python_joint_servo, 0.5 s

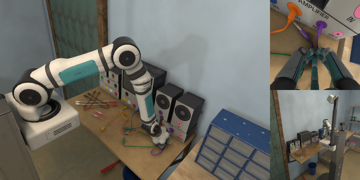R joints 35 62 103 -36 -23 123, 589 -304 26, 57 -12 -81, -45 -87 -18, 11, tips 0 -13 147, 12 -3 147, 8 11 147, -10 11 148, -13 -4 146. Torso joints 893. Base. Camera -96 -623 853, 63 55 -55, 69 -73 7
arm.servo_j([0.618, 1.081, 1.805, -0.626, -0.406, 2.142])
arm.gripper.move(0.011)
arm.move_thumb(0.000, -0.013, 0.147)
arm.move_index(0.012, -0.003, 0.147)
arm.move_middle(0.008, 0.011, 0.147)
arm.move_ring(-0.010, 0.011, 0.148)
arm.move_little(-0.013, -0.004, 0.146)
torso.move(0.893)
base.move(0.000, 0.000, 0.000)

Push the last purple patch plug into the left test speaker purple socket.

arm.servo_j([0.619, 1.057, 1.821, -0.641, -0.401, 2.157])
arm.gripper.move(0.010)
arm.move_thumb(0.000, -0.012, 0.147)
arm.move_index(0.012, -0.004, 0.147)
arm.move_ring(-0.008, 0.011, 0.147)
arm.move_little(-0.012, -0.004, 0.147)
